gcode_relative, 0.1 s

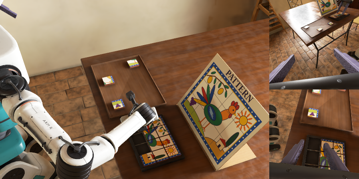R 404 -386 80, 26 47 -85, 92 -39 6, 66. L 274 363 237, 52 -65 -55, -79 -61 -2, 128. Camera -107 -948 1066, 47 51 -72, 74 -67 0

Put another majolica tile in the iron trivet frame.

T1 G91 G1 X10.1 Y27.7 Z0.3 A-0.1 B0.4 C0.0 S65.9
